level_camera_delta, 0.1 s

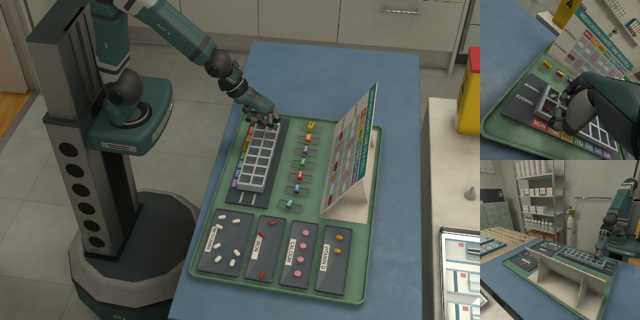R 21 1229 1383, 2 100 4, 92 0 -38, 10, tips 17 30 106, 17 65 108, 6 43 74. Base. Camera 1275, -2 70 71, 100 3 0

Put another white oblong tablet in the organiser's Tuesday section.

R491496469499507501501t500500500i500500500m500500500 B500500500
